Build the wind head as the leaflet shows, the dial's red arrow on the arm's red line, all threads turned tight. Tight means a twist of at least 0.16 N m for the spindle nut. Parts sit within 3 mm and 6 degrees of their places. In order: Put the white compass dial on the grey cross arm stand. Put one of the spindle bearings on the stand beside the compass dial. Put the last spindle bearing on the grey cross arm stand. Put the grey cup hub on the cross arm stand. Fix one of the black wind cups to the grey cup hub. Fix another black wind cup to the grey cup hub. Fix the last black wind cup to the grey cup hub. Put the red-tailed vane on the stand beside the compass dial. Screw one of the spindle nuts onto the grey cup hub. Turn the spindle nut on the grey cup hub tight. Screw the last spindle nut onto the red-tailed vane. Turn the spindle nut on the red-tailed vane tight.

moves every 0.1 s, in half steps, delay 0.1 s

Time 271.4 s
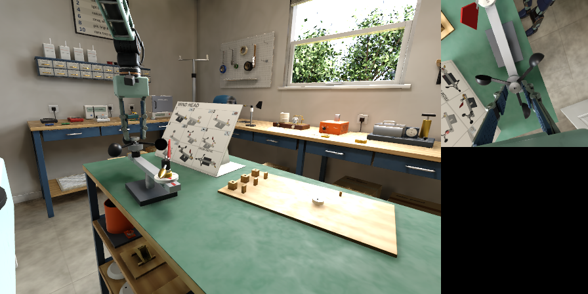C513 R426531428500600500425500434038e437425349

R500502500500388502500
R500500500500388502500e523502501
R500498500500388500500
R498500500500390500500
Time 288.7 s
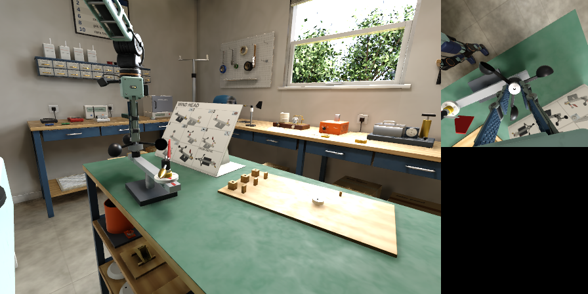C513 R426532428499600500469500595028e422426348

R501498504500608498500
R501498504501608498500
R501498504501606498500
R500500500500470500500
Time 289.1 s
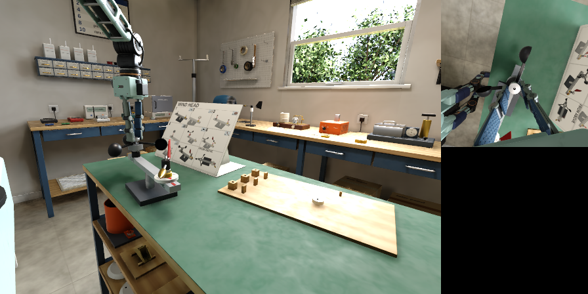C513 R426532428500600500536500593029e418427348

hold
hold
hold
hold
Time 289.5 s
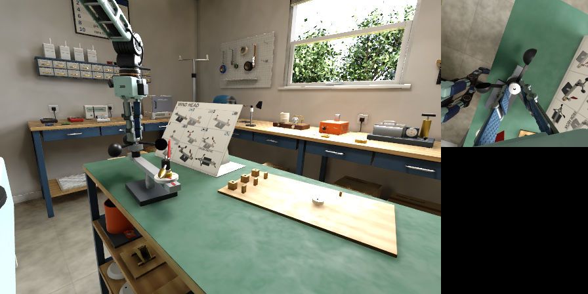C513 R426532428500600500514500599028e419427348

R500500500500498500515
hold
R500502500
hold
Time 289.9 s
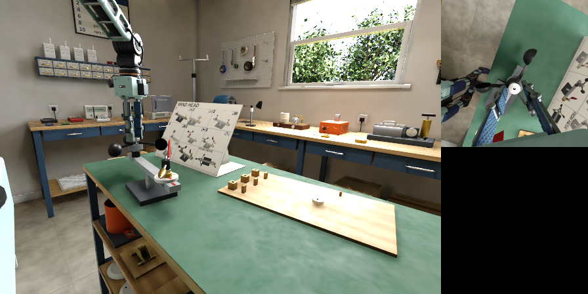C513 R426532428500600500513500599043e419427348

R500492500
R500470500
R512456497500498500500
R537454489500488500500
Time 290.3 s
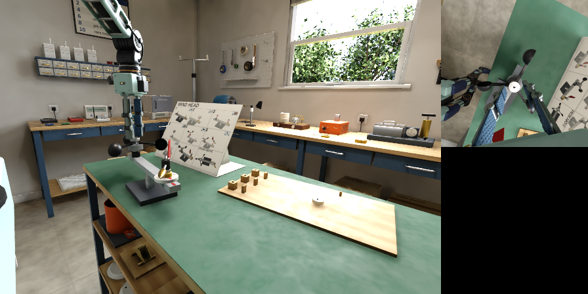C513 R426526428500600500512500599043e420425347

R565466481498476500503
R589482475499466502500
R600496472499460502500
R604500472500458500500
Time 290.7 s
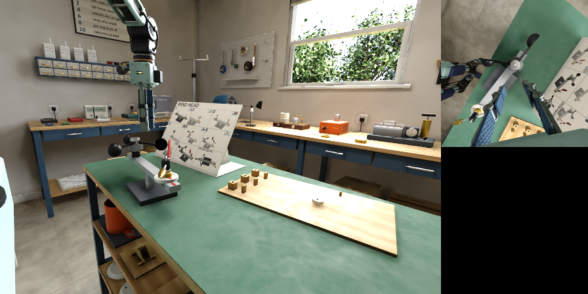C513 R441522424499600500493500600046e426421344

R604500470500458500500
R604500470500458500500
R604500472500456500500
R604500470498456499500
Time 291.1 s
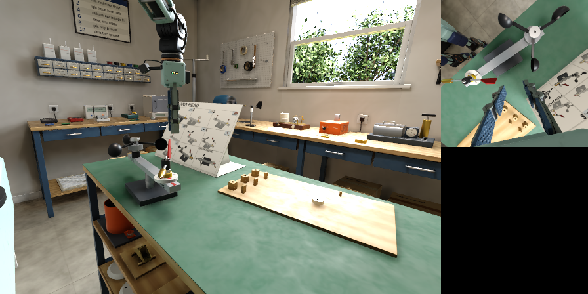C513 R467522417499600500458500591046e441417341

R606500469498458499500
R606500471500458500500e546502495
R604500472500458500500
R604500470500456500500
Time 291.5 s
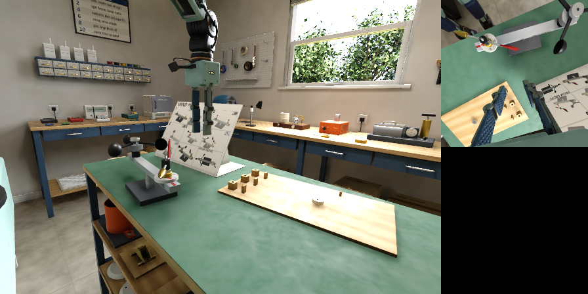C513 R487522411500600499434500576046e449417340

R606500469500456500500
R604500472500458500500
R602502470500458500500
R606502469500456500500
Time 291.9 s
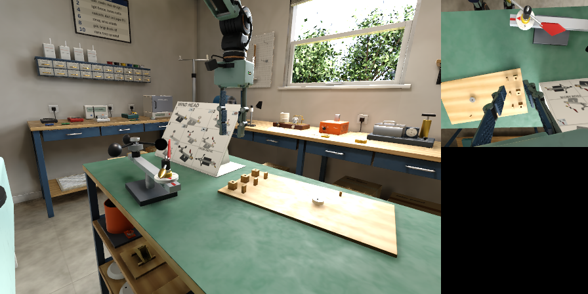C513 R512522403500600499412500547046e464420338

R606500471500456500500
R604500472500458500500
R602502472502458500500
R604504470502458500500
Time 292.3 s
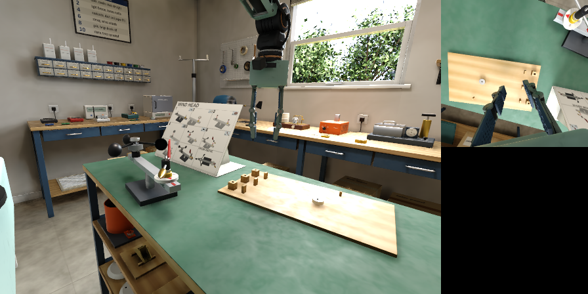C513 R535522397500600499401500516046e478426337

R604512470500458498500
R600526472500458498500
R591544475502462500500
R583564477502470500500
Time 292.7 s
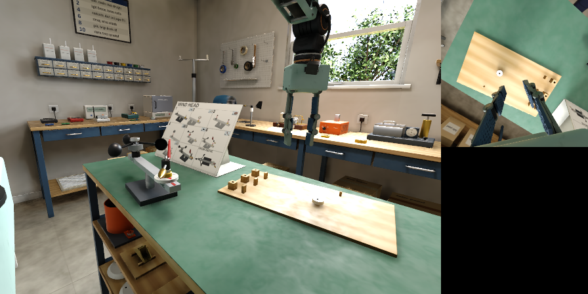C513 R554526392500600499401500489046e489434336

R567580480500482498500
R546590487500492498500
R527594494
R516586496
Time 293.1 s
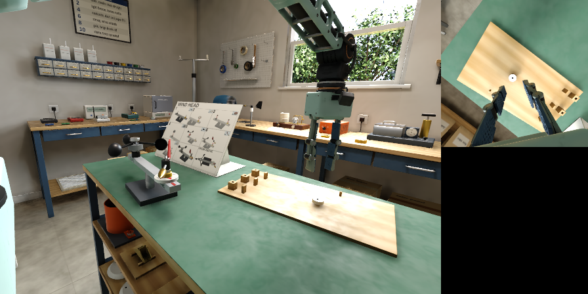C513 R567543388500600499403500477046e500449336

R506570501
R500546500
R500526500
R500514500
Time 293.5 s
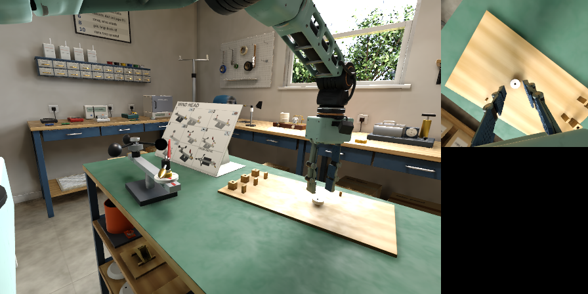C513 R569556387500600499403500477046e503457337

hold
R500502500
hold
hold
hold
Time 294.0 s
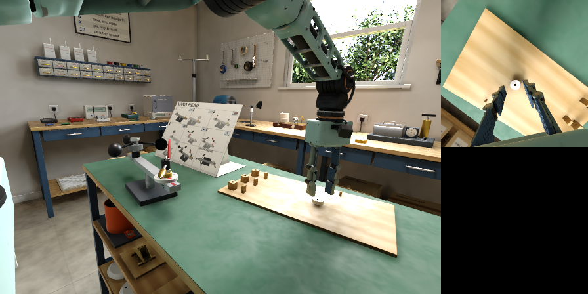C513 R569558387501600499403500477046e503458337

R498514500
R496528499
R496532499
R498526500
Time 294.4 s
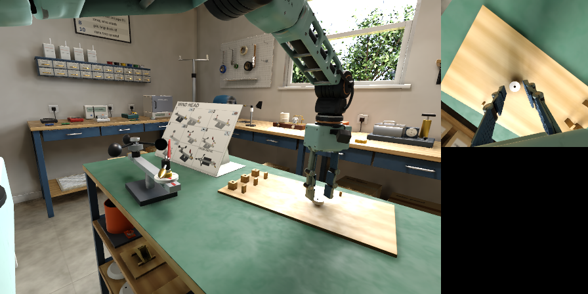C513 R568562387501600499403500477046e504460338

R500514500
R500504500502500500500
hold
R500498500500500502471
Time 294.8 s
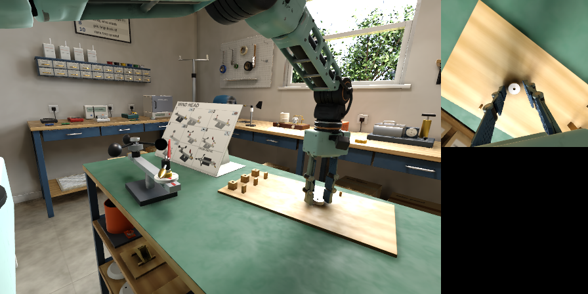C513 R568564387501600500403501477046e504461338

hold
R502502500500500500500
R500500500
R500500500
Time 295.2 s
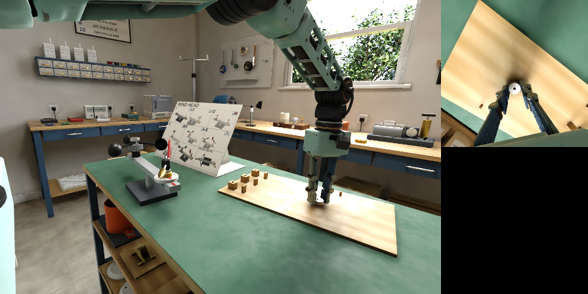C513 R568564387500600500403500477029e504461337

hold
hold
hold
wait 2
R500484500
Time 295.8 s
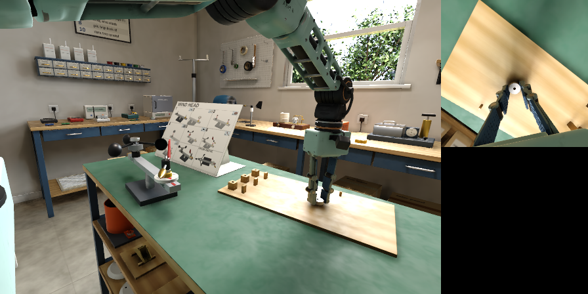C513 R568564387500600500403500477028e504461337

R500464500
R500440500
R500428500
R498412500
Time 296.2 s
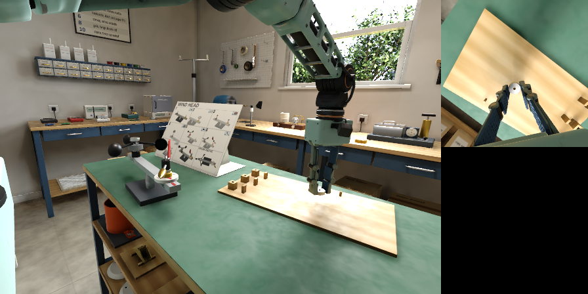C513 R568553387501600500403501477028e503455336

R494400499e480454494
R481400498
R467406498498496500500
R450422495498476500500
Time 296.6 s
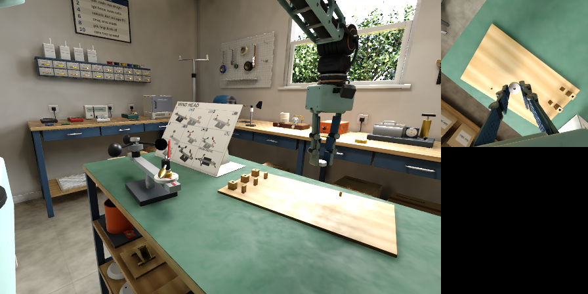C513 R565534387501600500403501477028e499446335

R433438495500450502500
R421458494500432502500
R418476492499424502500
R414488493499420502500
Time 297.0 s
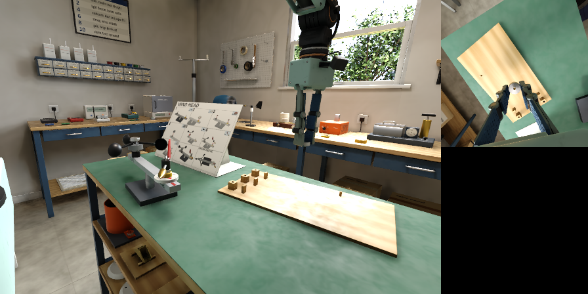C513 R548522386501600500424501435028e487426327

R414496493499422502500
R412498492500420502500
R412498492500420502500
R412498492500422502500
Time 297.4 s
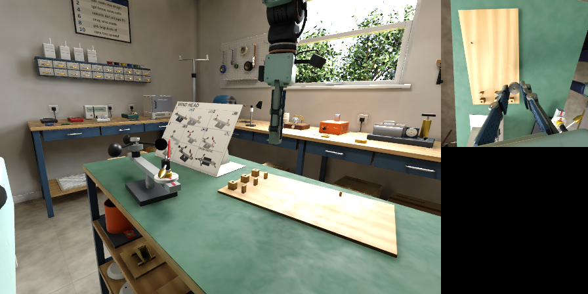C513 R529521384501600501474501404028e480416321

R412500494499420502500
R412500494498420500500
R412500494500422502500
R412500492500422502500
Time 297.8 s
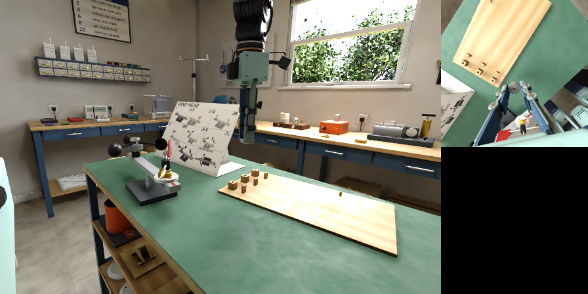C513 R512521383501600500526500403028e475411316

R414498491500422502500e467478481
R412498494499420502500
R414500493499424502500
R429500494500434502500
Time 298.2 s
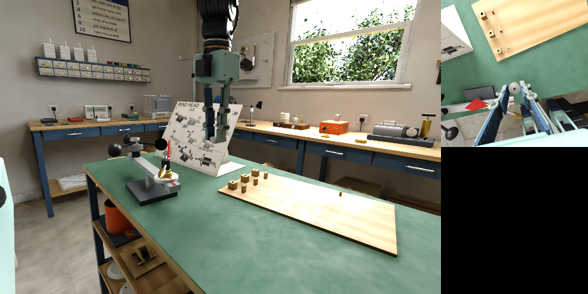C513 R493521381500600500576500435028e468406312

R441500495500446502500
R443500495500450502500e507496484
R441502495499448502500e539506474
R441500493500448500500e563516471
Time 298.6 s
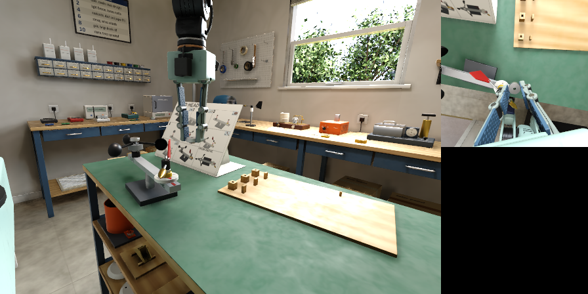C513 R478521380500600500597500477028e468405307

R443502495500450502500e569524478
R446510498500456502500e558526493
R451522499500464502500e543524506
R467526499500480502500e529520512
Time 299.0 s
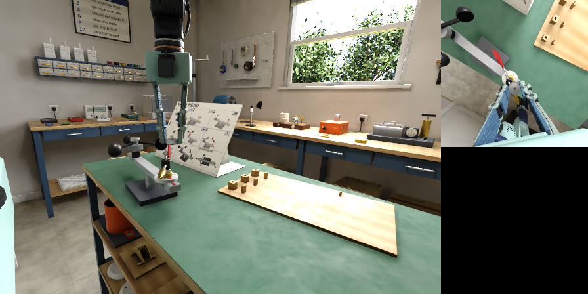C513 R468523379500600500600500507028e478408304

R485524499e523516511
R496516499e520514506
R498508500e517512502
R500504500e515510501
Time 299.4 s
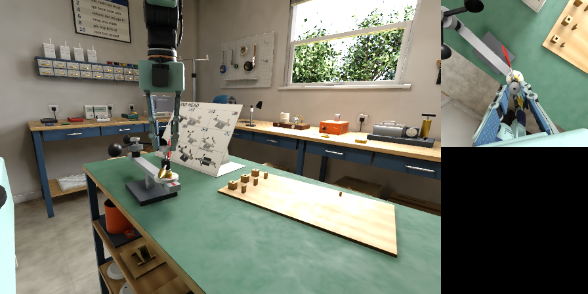C513 R465527379500600500599500513028e483412306

Re514508499
hold
hold
hold
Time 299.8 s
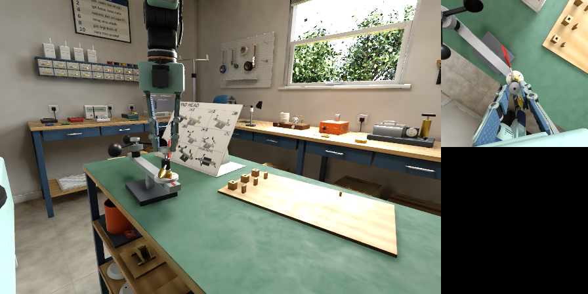C513 R465528379500600500599500512028e486414306

R500502500e508506500
R502506500e515512503
R502510500e517514504
R500510500e515514505
R500510500e512510506
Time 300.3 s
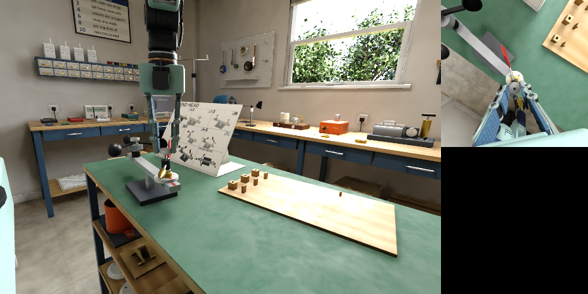C513 R465529379499600500599501512028e488415306

R500510500e505506505
R500510500e501504506
R500510500e501504506
R500500500
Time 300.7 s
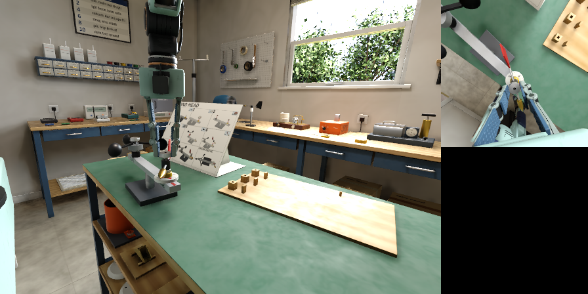C513 R465531379500600500599500512028e490417307

hold
hold
hold
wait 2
R500500500500544500500
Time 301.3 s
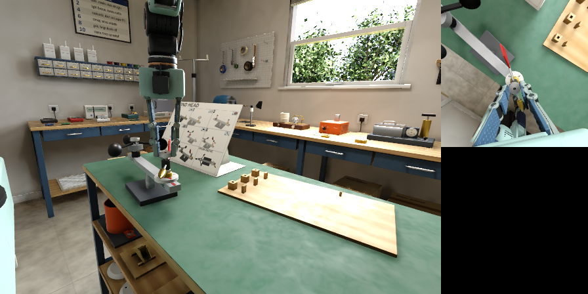C513 R465531379500600500599500512028e490417307

R500500500500590500500
R500500500500608498500
R498500500498608499500
R498500500498610499500
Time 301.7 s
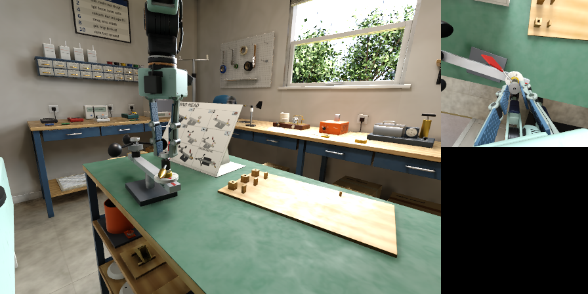C513 R465531379500600500592500460028e483412308

R498500500500610498500
R500500500500610498500
R498500500498610499500
R498500500498608499500
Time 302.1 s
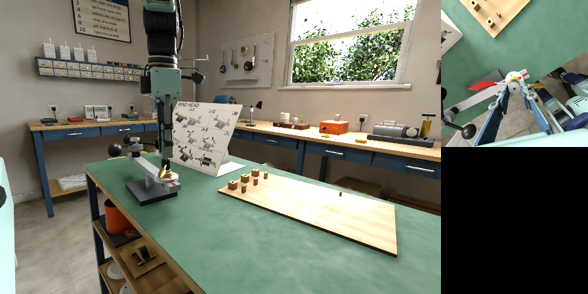C513 R465531379500600500524501403028e471407310

R498500500498610499500
R499500502498610499500
R500500502498610500500
R500500502498610500500
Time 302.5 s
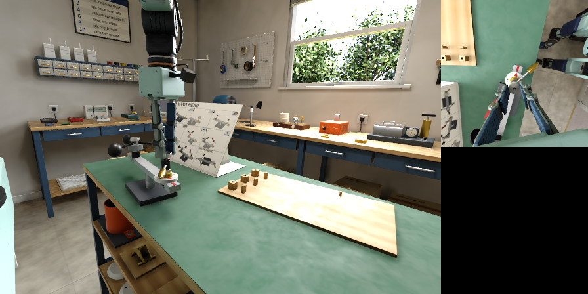C513 R465531379500600500445500416028e464405312

R500500502498610500500
R500502502500612500500
R500500502500610500500
R500502502500608500500
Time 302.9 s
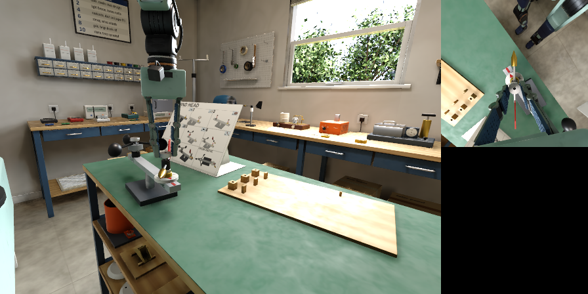C513 R465531379500600500404500473028e459404313

R500502502500608500500
R500502502500610500500
R500502502500610498500
R500502502500610498500
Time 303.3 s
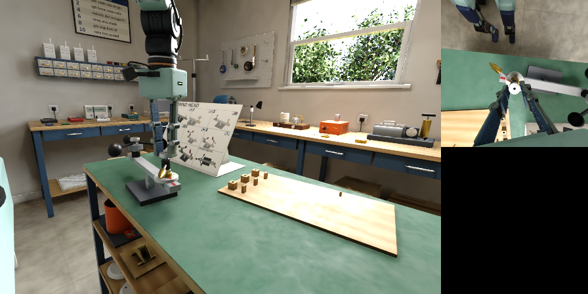C513 R465531379500600500414500552028e455403314

R502502501500608498500
R502502501500608498500
R502502501500610498500e491500504
R502502501500610498500
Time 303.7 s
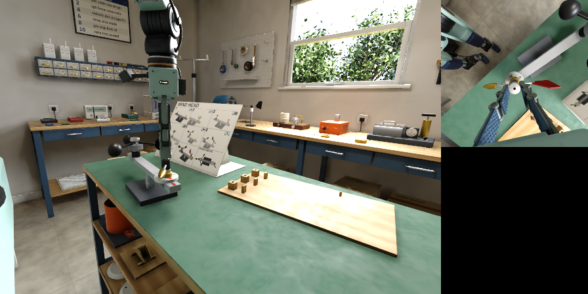C513 R464531379500600500489499599028e451403315

R502502501498610499500
R502502500498608499500
R502502500500608498500
R502502500500610500500
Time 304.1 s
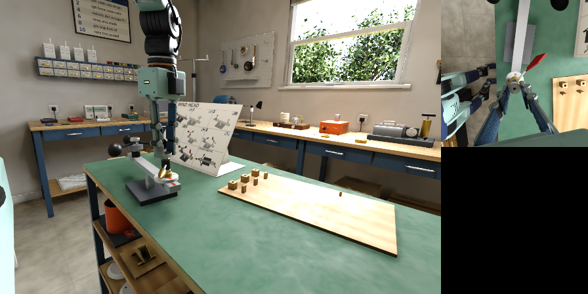C513 R464531379500600500566500575028e448403316

R502502500500608498500
R502500500500610498500
R502500500500602500510
R502500500500564498509
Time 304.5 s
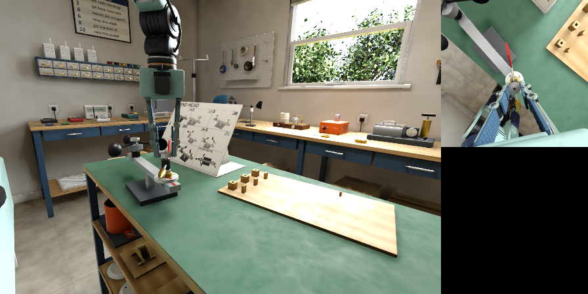C513 R464531379500600500599500513028e445403317

R502500500500524498500
hold
hold
hold
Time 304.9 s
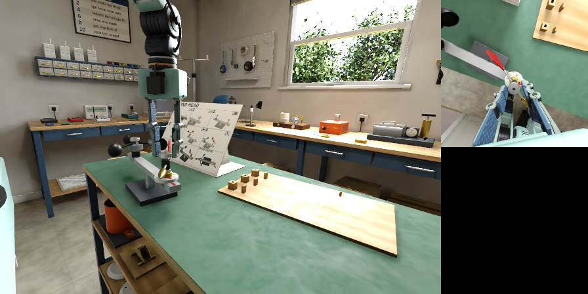C513 R465531379500600500599500484038e444403317

R498500500500454500500
R498500500500408500500
R502500500499392502500
R502502500499392502500
